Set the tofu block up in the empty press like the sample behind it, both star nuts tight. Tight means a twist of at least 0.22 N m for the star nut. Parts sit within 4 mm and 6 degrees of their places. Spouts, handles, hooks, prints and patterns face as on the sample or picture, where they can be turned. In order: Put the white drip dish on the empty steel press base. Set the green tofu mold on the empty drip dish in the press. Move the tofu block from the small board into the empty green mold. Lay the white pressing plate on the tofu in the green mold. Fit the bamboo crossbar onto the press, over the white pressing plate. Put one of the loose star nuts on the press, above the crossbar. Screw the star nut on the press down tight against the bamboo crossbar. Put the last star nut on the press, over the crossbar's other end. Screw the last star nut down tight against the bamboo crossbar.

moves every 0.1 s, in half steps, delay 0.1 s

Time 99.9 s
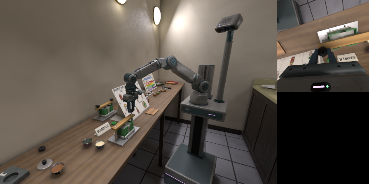C516 R485597462499600500438500421030e558516506

R500508500
R500510500
R500510500
R500510500
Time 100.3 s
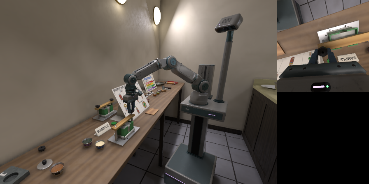C516 R485598462500600500438500421030e558517506

R500514500
R500518500
R500502500
hold
hold
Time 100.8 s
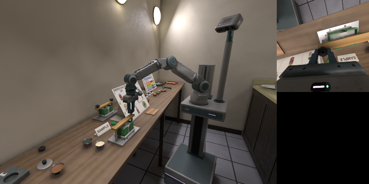C516 R484598462499600500438500421030e558517506

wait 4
R500504500
R500506500
hold
hold
R500508500
hold
hold
R500508502
R502508500
hold
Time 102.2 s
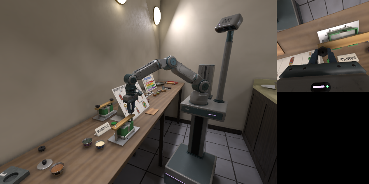C516 R484598462499600500438499421030e558517506

R502508498
hold
R500508498
R498508496
R498508498
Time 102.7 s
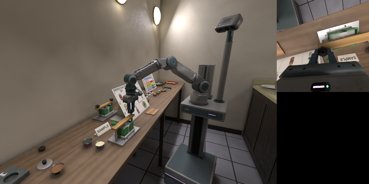C516 R484598462499600500438500421030e557517506

hold
R498508502
hold
R498508504
R500508506
hold
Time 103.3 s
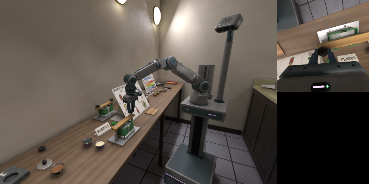C516 R484598462499600500438499421030e558517506

R502508506
R504508506
hold
R504508502
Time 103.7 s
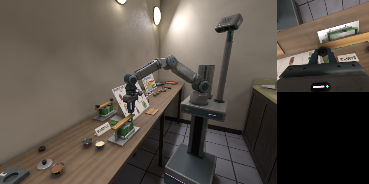C516 R485598463499600500438499421030e558516507

R504508498
hold
R502508496
R504508494
R501508492
R501508490
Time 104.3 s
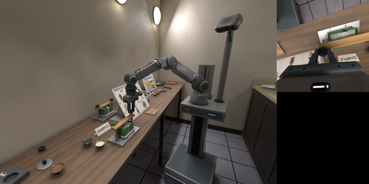C516 R485598463499600500438500422030e558517506

R499508490
R497508492
R496506496
R498500500
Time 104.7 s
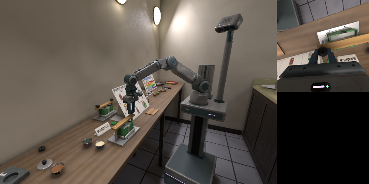C516 R485600461500600501438501421030e557518505

R500502500
R500504500500500500500
R500506500
R500506500
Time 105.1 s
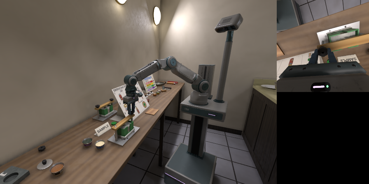C516 R485600461500600500438500421030e557518505

R500510500
hold
R500512500
hold
R500510500
R500508500
hold
R498500500
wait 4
R500502500500536500500
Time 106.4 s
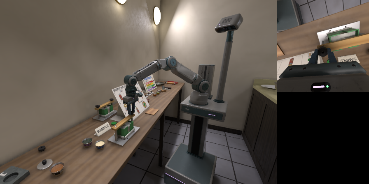C516 R485600461500600500438500421030e557518506

R500502500500574500500
R500502500500598500500
R500502500500608500500
R500502500500614500500
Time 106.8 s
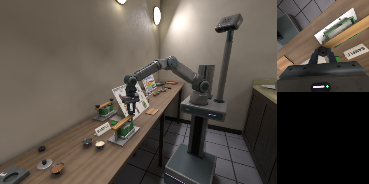C516 R485600461500600500407500464030e559517502

R500502500500616500500
R498502500500614500500
R498502500500614500500
R498502500500616500500
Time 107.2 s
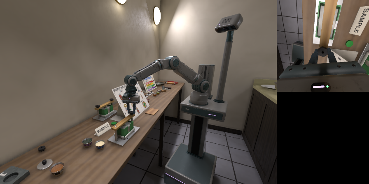C516 R485600461500600500410500544030e561516498

R498502500500616500500
R498502500500614500500
R498502500500614500500
R498502500500616500500
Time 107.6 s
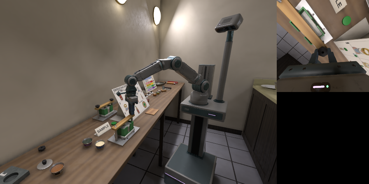C516 R485600461500600500472500596030e564516493

R498502500500616500500
R498502500500616500500
R498502502500616500500
R498502502500614500500
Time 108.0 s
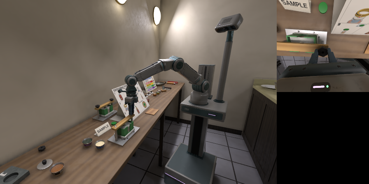C516 R485600461499600500552500585030e566517488

R498502502500614498500
R498502502500616498500
R498502502500616500500
R498502502500616500500
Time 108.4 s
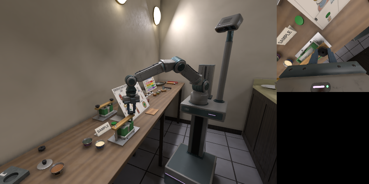C516 R485600461499600500598501519030e568519483

R498502502500614500500
R498502502500604500500
R498502502500588500513
R498502502500554500500
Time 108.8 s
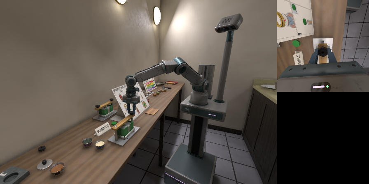C516 R485600461499600500583501445032e569521479

hold
R500500500500504500500
R502500500500494500500
R500500500500462500500
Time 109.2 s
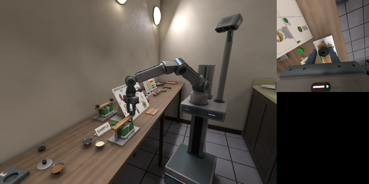C516 R485601461499600500573501432043e569521479

R500500500500426500500
R500500502500402500500
R500500500500390500500
R500498500500386500500
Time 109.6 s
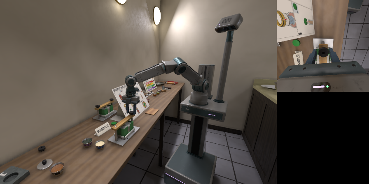C516 R485601461499600500598501480043e568520483

R500498500500386500500
R500500500500386500500
R502500500500384500500
R500500500500384500500
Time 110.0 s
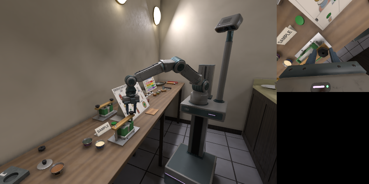C516 R485601461500600500581500559043e566518487

R500498500500386500500
R500500500500386500500
R500500500500386500500
R502500500500384500500
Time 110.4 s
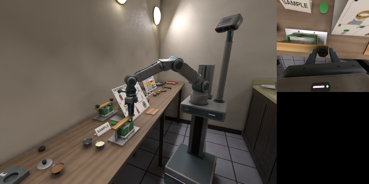C516 R485601461500600500511500599043e564517492

R500500500500384500500
R500500500500386500500
R500500500500386500500
R500498500500386500500
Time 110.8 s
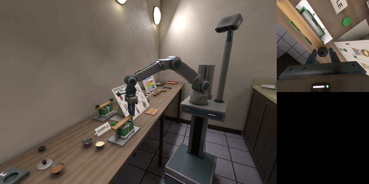C516 R485601461500600500434500575043e562516497

R500498500500386500500
R500500500500384500500
R500500500500384500500
R500500500500386500500
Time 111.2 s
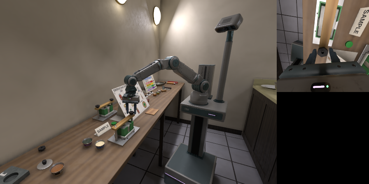C516 R485601461499600500400499502043e560517501

R500500500500386500500
R500500500500386500500
R500500500500386500500
R502500500500394500500
